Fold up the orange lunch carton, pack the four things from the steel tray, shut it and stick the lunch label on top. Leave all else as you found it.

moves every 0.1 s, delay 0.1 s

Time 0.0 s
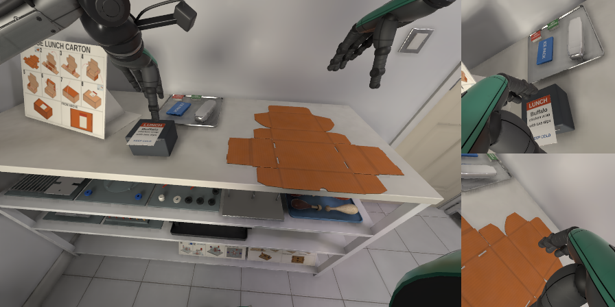C542 R567528344500600499475501597096t515488623i521606624m504606625r487607622l472604602e619510257 L456547340500600501526501403096t515512623i521394624m504394625r487393622l472396602e403532266 E485534

hold
B500497498
B498490491
B497480482
B495471474
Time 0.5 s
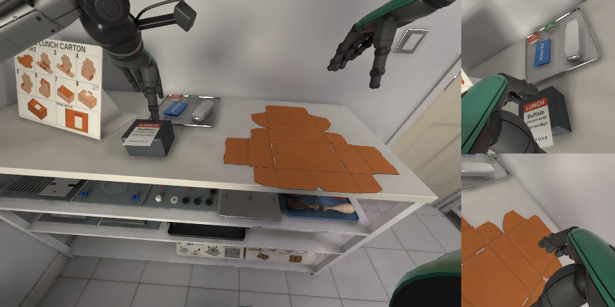C542 R567528344501600499475501597096t515488623i521606624m504606625r487607622l472604602e620510258 L457547340500600501526501403096t515512623i521394624m504394625r487393622l472396602e403532265 E485534

B494463467
B492457462
B491453458
B490451456
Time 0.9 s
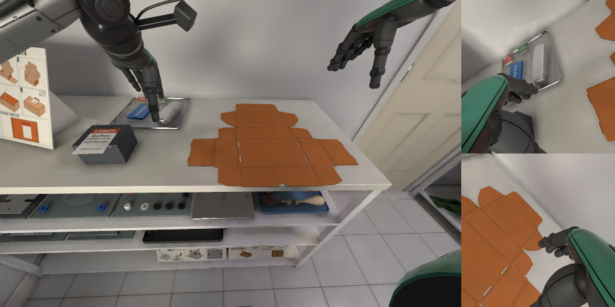C542 R567528344500600499475501597096t515488623i521606624m504606625r487607622l472604602e620510257 L457547340500600501526501403096t515512623i521394624m504394625r487393622l472396602e403532265 E485534

B491451455
B492453458
B493457462
B493464468
